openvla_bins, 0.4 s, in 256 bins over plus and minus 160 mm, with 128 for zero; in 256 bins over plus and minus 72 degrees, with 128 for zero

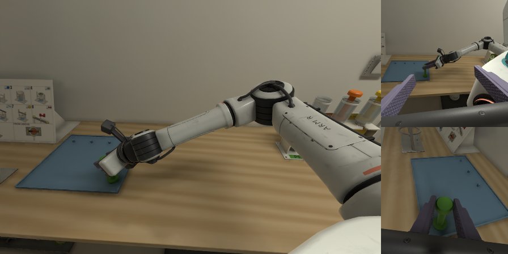R -290 110 519, -74 26 63, 43 -53 73, 37. L -277 124 -95, 24 -26 94, 96 -10 -28, 128. Base. Head -29 36. Camera 1369, 0 -81 -59

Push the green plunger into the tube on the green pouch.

129 123 125 128 128 128 52 128 128 128 128 128 128 255 128 128 128 128 128
